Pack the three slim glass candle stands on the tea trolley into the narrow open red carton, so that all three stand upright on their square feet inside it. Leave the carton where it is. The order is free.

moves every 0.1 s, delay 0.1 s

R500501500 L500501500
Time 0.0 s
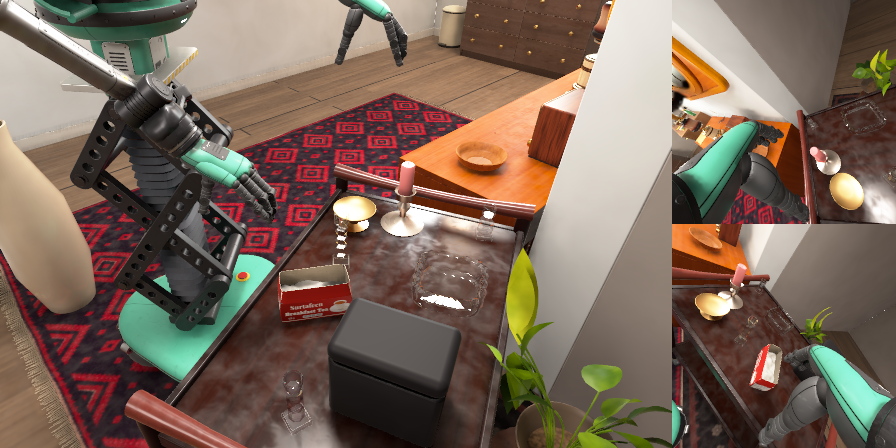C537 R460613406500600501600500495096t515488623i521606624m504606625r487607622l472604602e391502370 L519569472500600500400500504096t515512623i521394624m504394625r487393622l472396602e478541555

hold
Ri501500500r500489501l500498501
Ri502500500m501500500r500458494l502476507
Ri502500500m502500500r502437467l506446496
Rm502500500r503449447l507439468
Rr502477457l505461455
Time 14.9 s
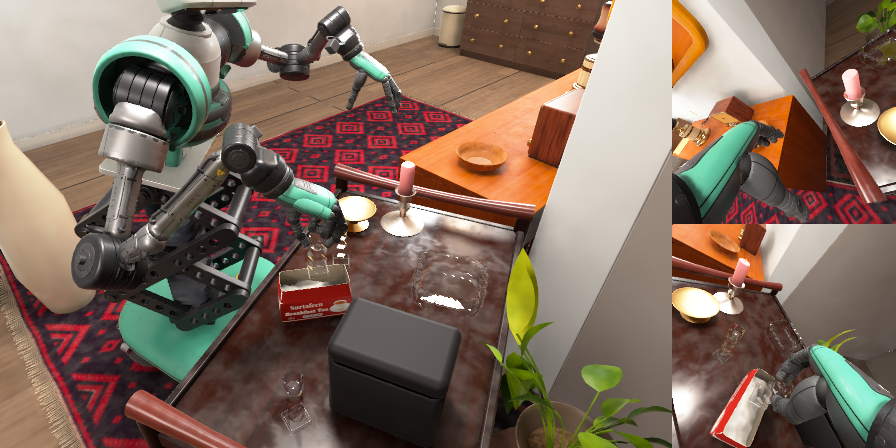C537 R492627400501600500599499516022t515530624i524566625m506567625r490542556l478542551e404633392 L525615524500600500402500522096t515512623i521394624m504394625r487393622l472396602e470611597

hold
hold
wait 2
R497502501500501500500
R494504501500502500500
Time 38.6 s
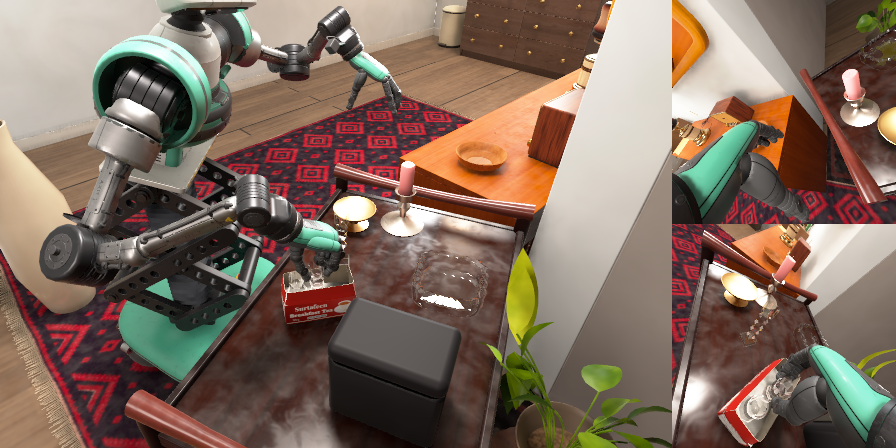C537 R491644399500600500588500548023t515527624i523566626m505565625r490543556l478542551e395627390 L525615524500600500402500522096t515512623i521394624m504394625r487393622l472396602e470611597

Rt500498500i500502500m500502500
Rt501498500i500503500m500503500
Rt500493500i500508500m500510500r500500503l501498502
Rt500493500i500508500m501511500r500499504l500499503
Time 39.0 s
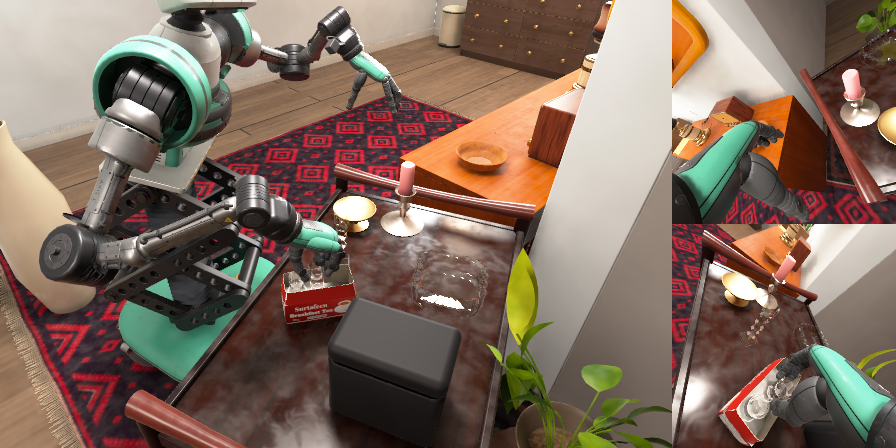C537 R491645399500600500588500548028t515524625i523568626m505567626r490543556l478542551e394627390 L525615524500600500402500522096t515512623i521394624m504394625r487393622l472396602e470611597

Rm501510499r500498507l501498506
Rm501502500l500499504
Rr500500504
Rt501498500r500500502l500500502
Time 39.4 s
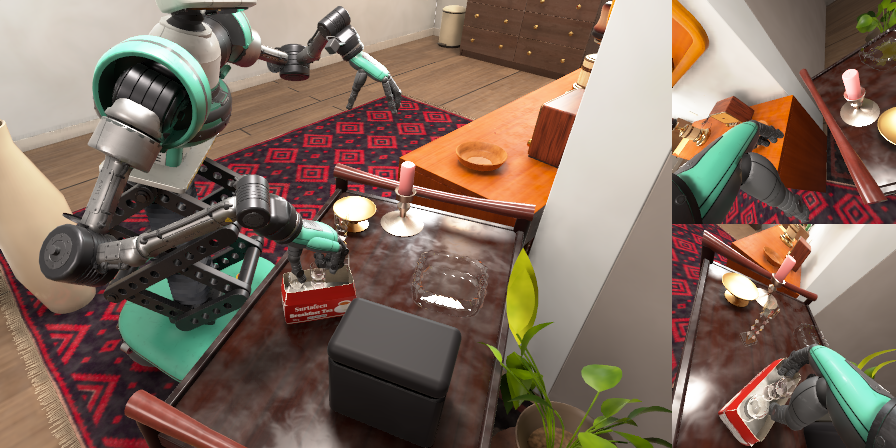C537 R491645399500600500588500548044t515518624i523576626m506579625r490541562l479540556e394627390 L525615524500600500402500522096t515512623i521394624m504394625r487393622l472396602e470611597

Rm500499500r500500502
Rm500499500
Rr500500502l500500501
R500498500r500499501
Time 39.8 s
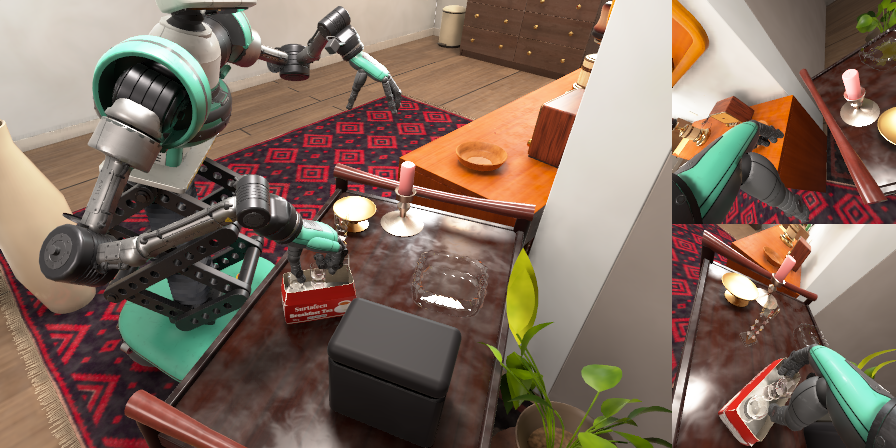C537 R491645399500600500588500548044t515517624i523576626m507576625r490541565l478539558e395627390 L525615524500600500402500522096t515512623i521394624m504394625r487393622l472396602e470611597

R500493500l501500501
R500485501t500497500i500504500m500503500
R500477501500499500500
R502472507500497500500m500503500
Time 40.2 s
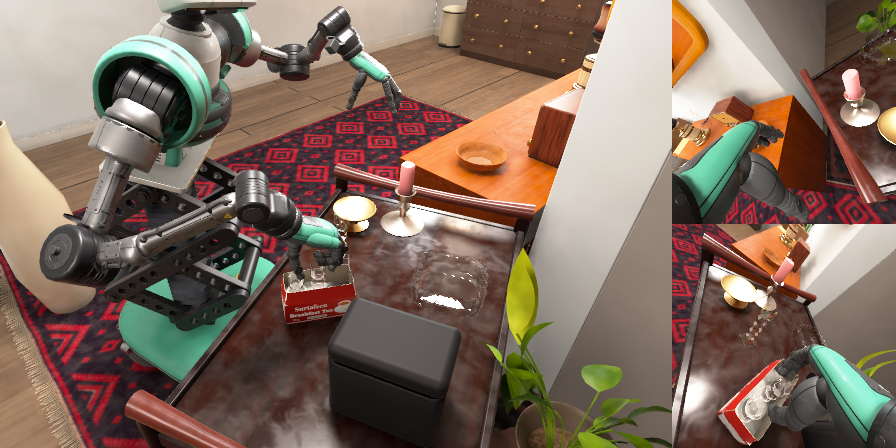C537 R491642399500600500588500548045t515516624i523576626m507576625r490540566l479539559e395627389 L525615524500600500402500522096t515512623i521394624m504394625r487393622l472396602e470611597

R505472517500494500500
R510477530500493500500
R514483541500493500500
R516489548500494500500
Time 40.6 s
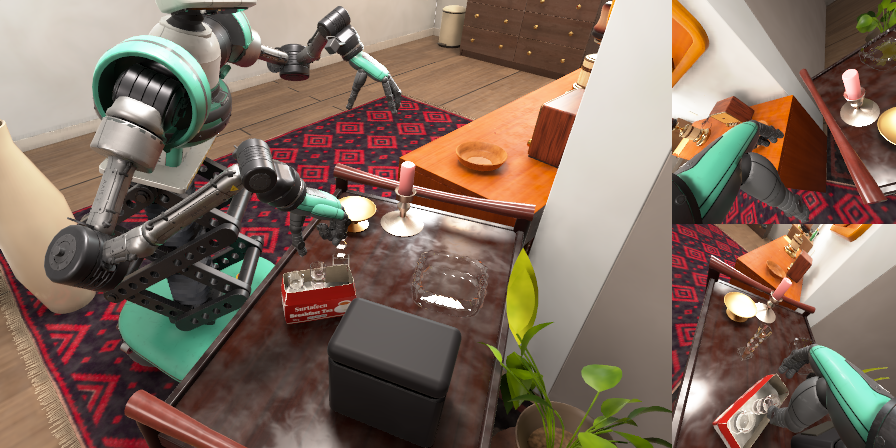C537 R493630405500600500584500554050t515514624i523579626m507579625r490540566l479539559e402623383 L525615524500600500402500522096t515512623i521394624m504394625r487393622l472396602e470611597

R517494551500494500500
R516499547501494500500
R513504539501494499500
R509509527501495499500
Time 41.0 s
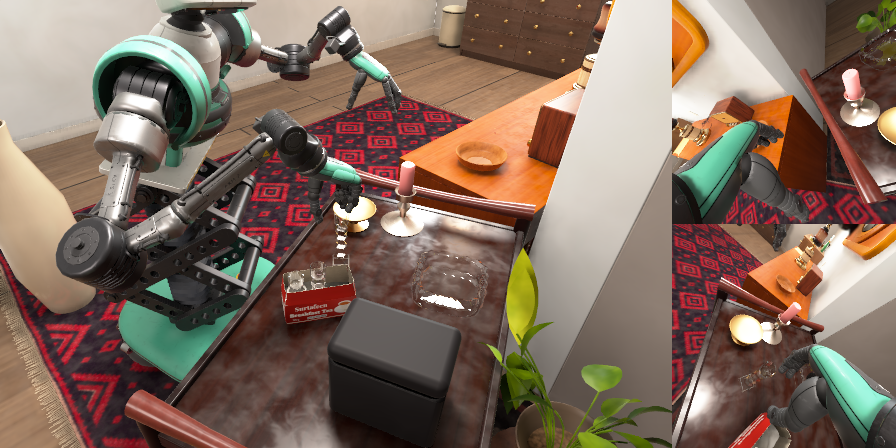C537 R500626425499600499579501561050t515514624i523579626m507579625r490540566l479539559e415613374 L525615524500600500402500522096t515512623i521394624m504394625r487393622l472396602e470611597

R505512515501496499500
R502510506501497499500
R501506502
hold
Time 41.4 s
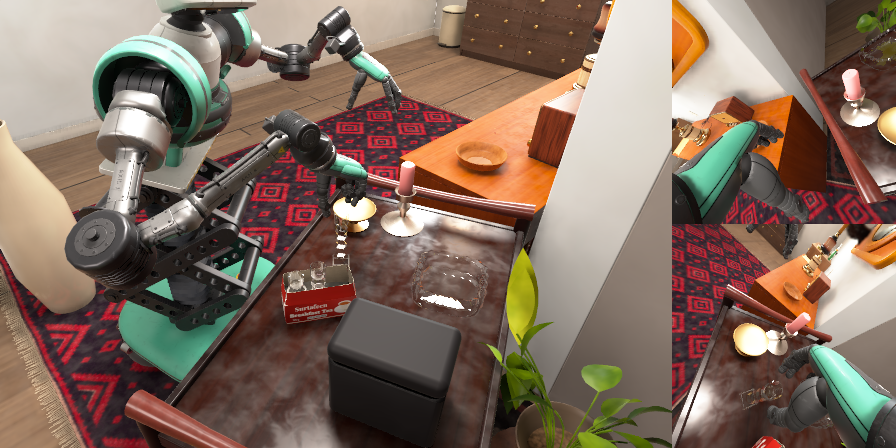C537 R503630432500600499575500566050t515514624i523579626m507579625r490540566l479539559e420610373 L525615524500600500402500522096t515512623i521394624m504394625r487393622l472396602e470611597

hold
hold
hold
R501505500500501500500
R503510499
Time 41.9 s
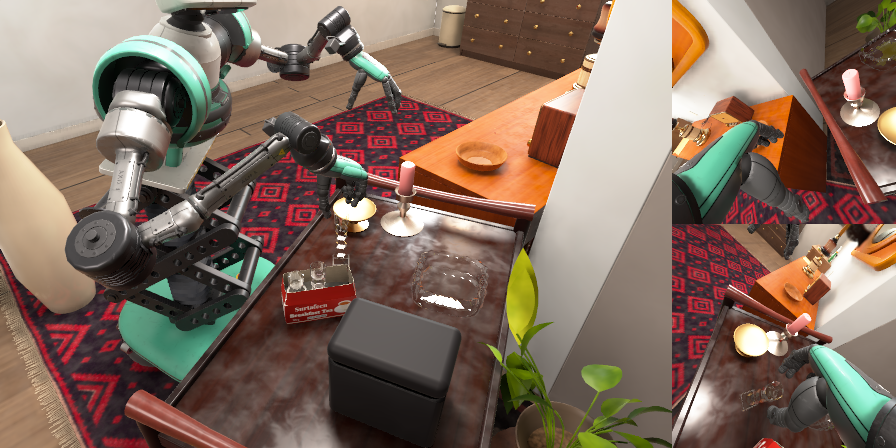C537 R503630433501600500575500566050t515514624i523579626m507579625r490540566l479539559e420610373 L525615524500600500402500522096t515512623i521394624m504394625r487393622l472396602e470611597

R504517499501501501500
R503520499t500504500i500497500m500497500
R501519500500501500500t500506500i500495500m500495500
R500515501i500495500m500495500
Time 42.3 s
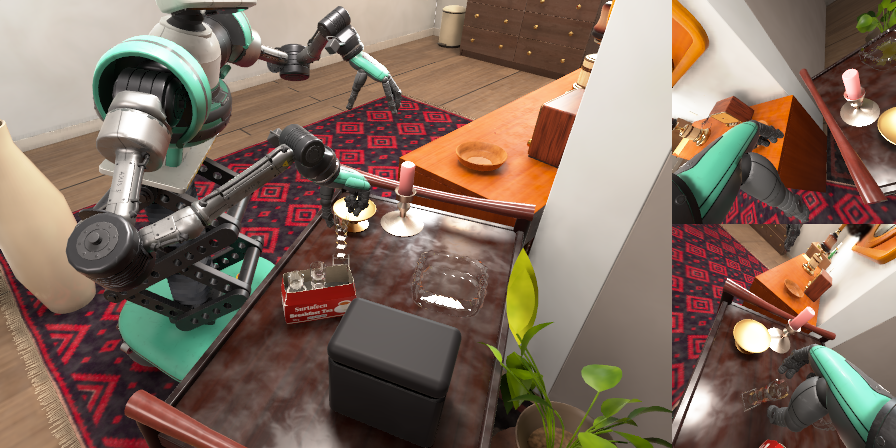C537 R505637432499600501576500565047t515516624i523578626m507578625r490540566l479539559e419611373 L526615524500600500402500522096t515512623i521394624m504394625r487393622l472396602e470611597

R500509500t500505500i500494500m500495500
R500504500t500504500i500494500m500495500
Rt500504500i500494500m500495500
Rt500504500i500493500m500495500
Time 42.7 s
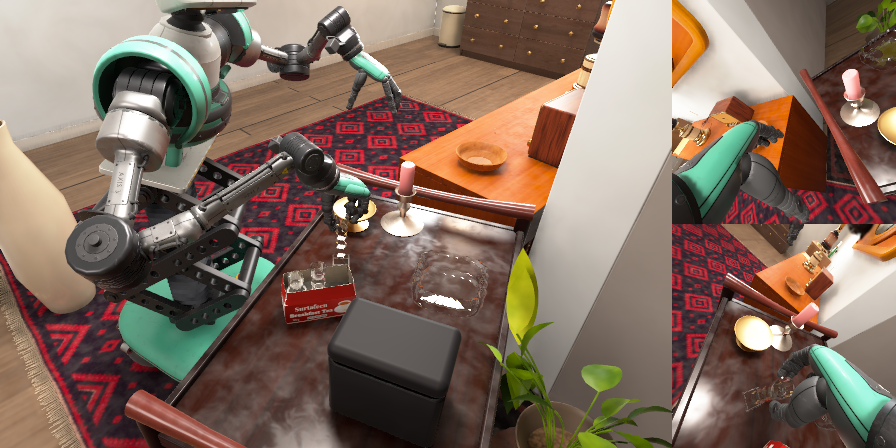C537 R505639432500600500576500565034t515522624i523571626m507571625r490540566l479539559e418612374 L525615524500600500402500522096t515512623i521394624m504394625r487393622l472396602e470611597

Rt500504500i500493500m500495500
Rt500504500i500493500m500495500
Rt500499500m500494500
Rt500499500i500499499m500494500
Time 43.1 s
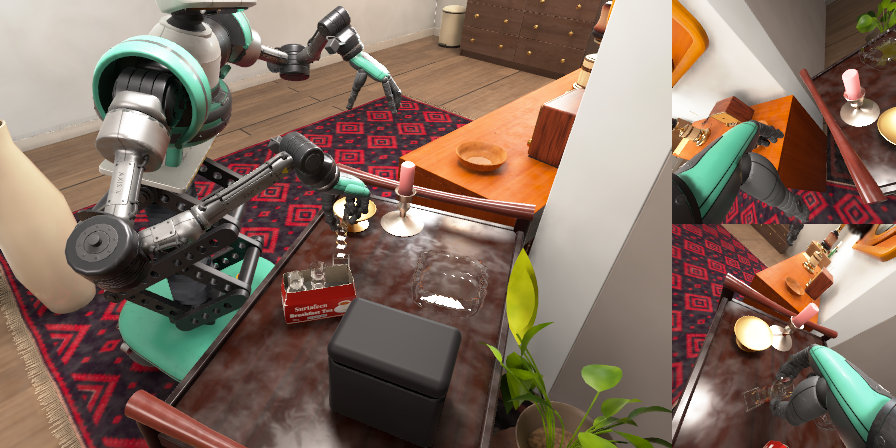C537 R505639432500600500576500565025t515524625i524564626m506565626r490540566l479539559e418612374 L525615524500600500402500522096t515512623i521394624m504394625r487393622l472396602e470611597

Rm500494500
Rt500503499i500498499m500499499
Rt500510498i499494499m500498498r500500499
Rt501516496i499491498m499495497r500500497l500500497
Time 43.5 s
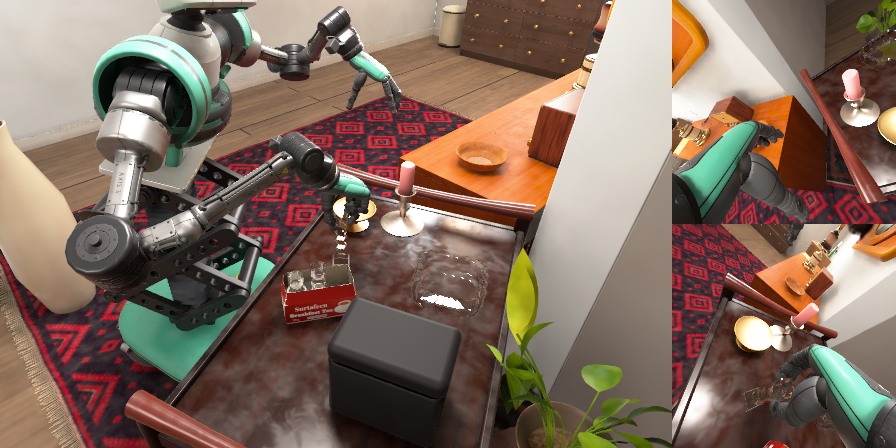C537 R505639432500600500576500565024t515523625i524563625m507561626r490540566l479539559e418612374 L525615524500600500402500522096t515512623i521394624m504394625r487393622l472396602e470611597

Rt501517496i499490497m499493497
Rt502516496m499492497r500500497
Rm500493497r500500497l501500498
Rt502516496r500500497l501501498
